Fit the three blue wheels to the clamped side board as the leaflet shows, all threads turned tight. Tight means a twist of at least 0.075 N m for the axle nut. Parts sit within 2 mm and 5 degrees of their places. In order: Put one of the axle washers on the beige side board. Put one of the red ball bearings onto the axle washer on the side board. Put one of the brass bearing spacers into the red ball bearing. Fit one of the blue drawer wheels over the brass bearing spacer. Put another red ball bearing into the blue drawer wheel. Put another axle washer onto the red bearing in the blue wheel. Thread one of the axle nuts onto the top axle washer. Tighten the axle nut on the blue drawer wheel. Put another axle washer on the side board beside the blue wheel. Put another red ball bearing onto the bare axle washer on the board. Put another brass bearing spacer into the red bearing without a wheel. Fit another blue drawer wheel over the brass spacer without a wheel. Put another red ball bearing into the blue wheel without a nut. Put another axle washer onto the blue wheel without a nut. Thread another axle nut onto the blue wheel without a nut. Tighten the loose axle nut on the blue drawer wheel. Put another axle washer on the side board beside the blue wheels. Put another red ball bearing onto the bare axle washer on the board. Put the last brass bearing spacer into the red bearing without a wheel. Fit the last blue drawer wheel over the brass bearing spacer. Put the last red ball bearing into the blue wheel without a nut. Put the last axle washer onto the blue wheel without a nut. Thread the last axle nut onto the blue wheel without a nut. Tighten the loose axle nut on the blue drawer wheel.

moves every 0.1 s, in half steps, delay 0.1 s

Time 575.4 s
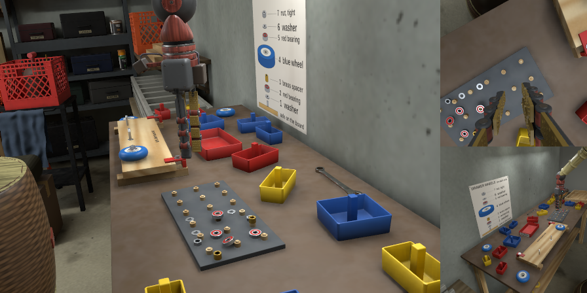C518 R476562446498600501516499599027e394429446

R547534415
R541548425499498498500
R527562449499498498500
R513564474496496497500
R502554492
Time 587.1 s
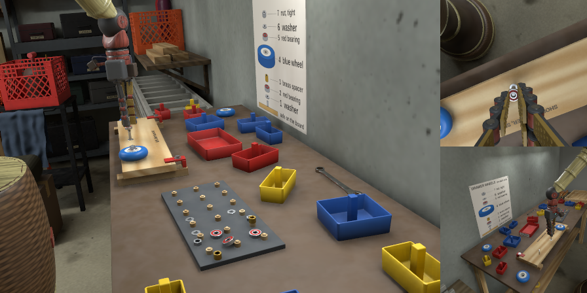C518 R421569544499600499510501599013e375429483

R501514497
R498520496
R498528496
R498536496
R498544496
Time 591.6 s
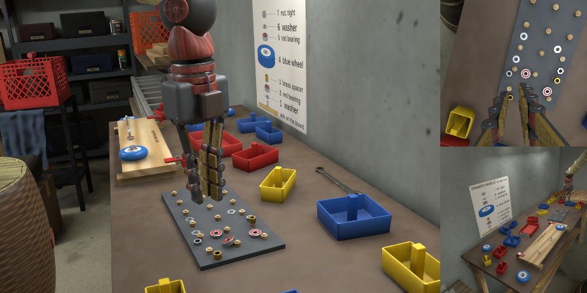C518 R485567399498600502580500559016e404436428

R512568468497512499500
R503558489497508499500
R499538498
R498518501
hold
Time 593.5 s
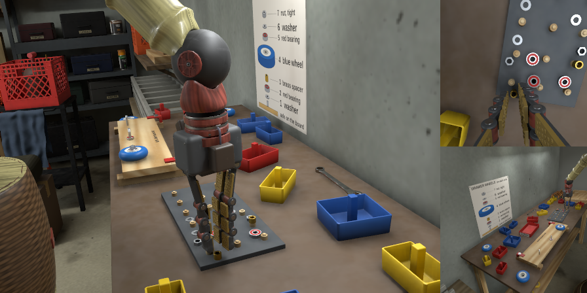C518 R488584393498600500585501553016e414446421

R498512501
R498508501
hold
hold
hold
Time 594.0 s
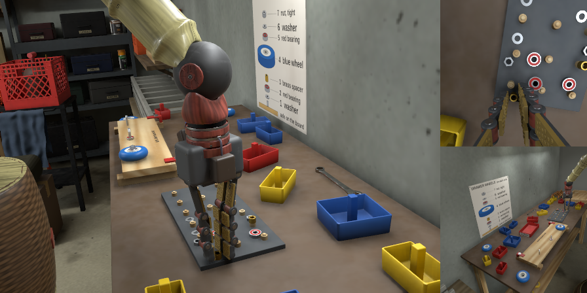C518 R488587393498600500585501553016e415448421

R496498502499500498492
hold
hold
hold
hold
hold
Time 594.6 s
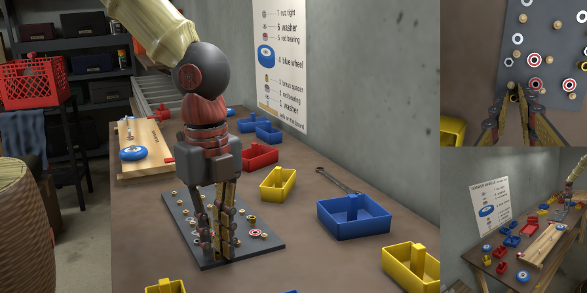C518 R488587393499600500585501553015e415448421

hold
hold
R498496501500500500497
hold
hold
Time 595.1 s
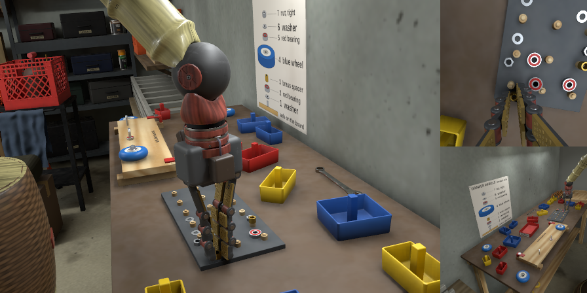C518 R488587393499600500585501553010e415448421

hold
R496474500
R496450502
R495424507500496500500
R489414517500492500500
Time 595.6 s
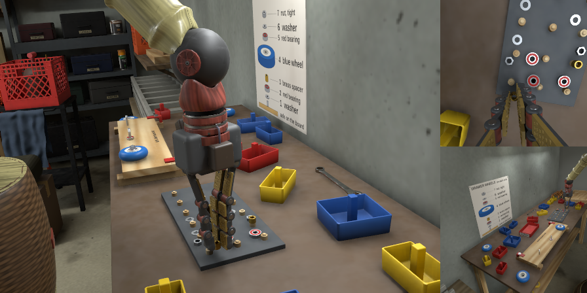C518 R488581393499600500584501554010e413445422

R479416541500488500500
R469428565500488500500
R463448582501488502500
R456466590501488502500
R454484594501488502500
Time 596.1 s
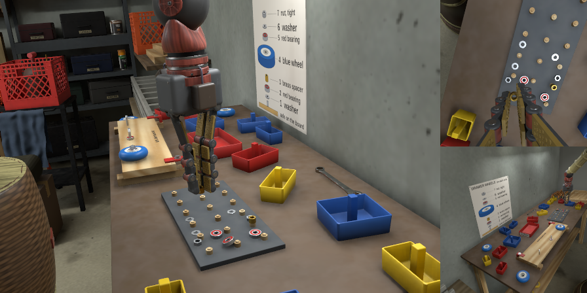C518 R481563408499600500578501562010e400434431

R453492597503488501500
R454498599503486501500
R454498599500486500500
R454498599500488500500
R454498599503488501500
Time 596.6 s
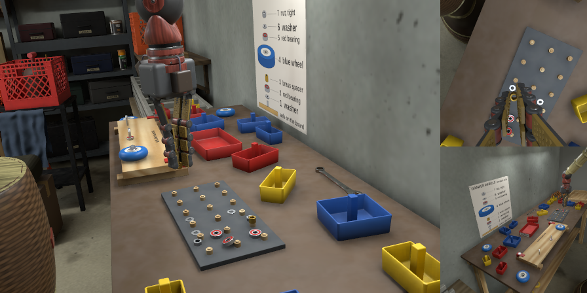C518 R470562434500600499570501571010e389428442

R453498597503488501500
R453498597503488501500
R453498597503488501500
R456498598501488502500
R456498598501486502500
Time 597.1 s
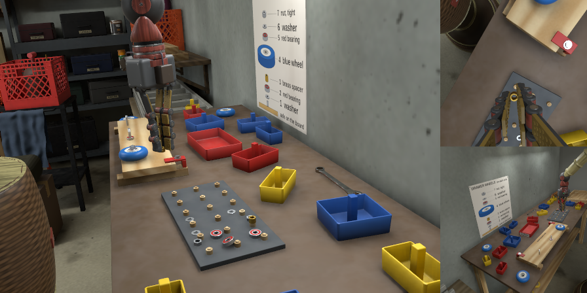C518 R458562460499600499562501578010e380425450

R456498598503486501500
R453498597503488501500
R455498596503488501500
R455498596503488501500
R455500596503488501500
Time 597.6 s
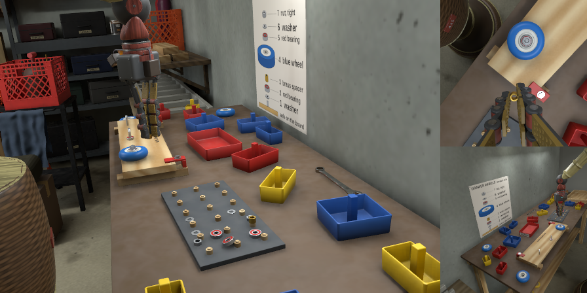C518 R447562486500600499552501585010e374423457

R455498596503488501500
R455498596503488501500
R455498596503488501500
R455500596503486501500
R456498595503486501500
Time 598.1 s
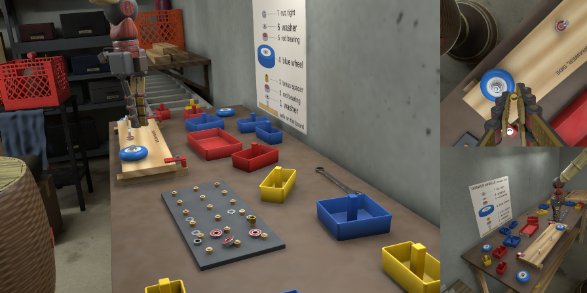C518 R435562512500600498542502591010e372424464

R456500595504488503500
R456504595502488504500
R458508594503488501500
R463516582503488501500
R469522563503490501500
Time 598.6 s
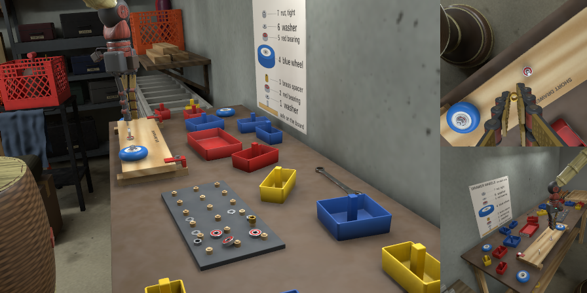C518 R424564537500600498532502595010e372426475

R482526537503494501500
R493526516
R499516503
hold
hold
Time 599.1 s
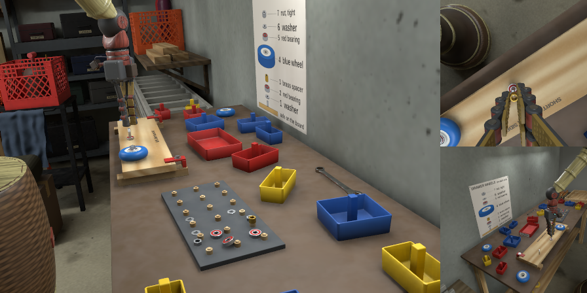C518 R421570544499600499528501596010e375430483

hold
R499498498500498500500
hold
R498498496
R497500495
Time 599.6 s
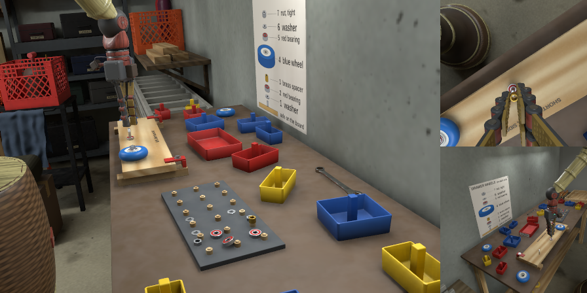C518 R421570545499600499527501596010e375430483

hold
R499500498
R499502498
R499504498
hold
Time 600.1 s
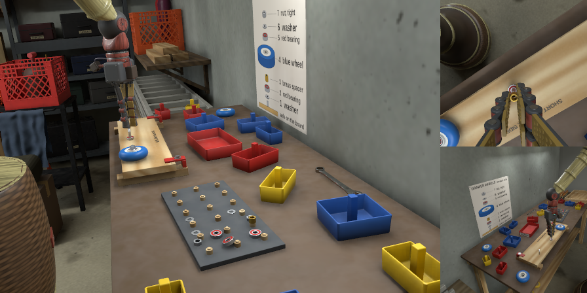C518 R421571544499600499527501596010e375430483

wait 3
R500498496
hold
R499498494
hold
hold
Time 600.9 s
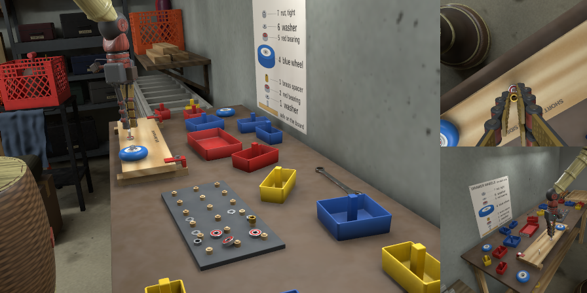C518 R421572544499600499527501596010e375430483

hold
R499510498
R499522498
R499526498
R499522498
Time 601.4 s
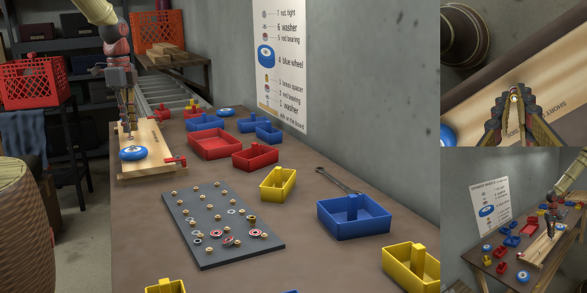C518 R421575544499600499527501596010e376431485

R498512496
hold
hold
hold
hold
R499496498500500500507
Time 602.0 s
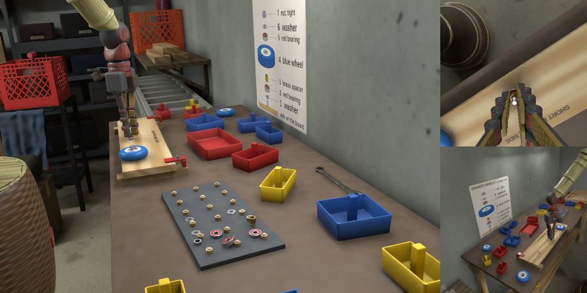C518 R421578544499600499527501596010e377433486

hold
hold
R500498496
hold
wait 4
R499474498
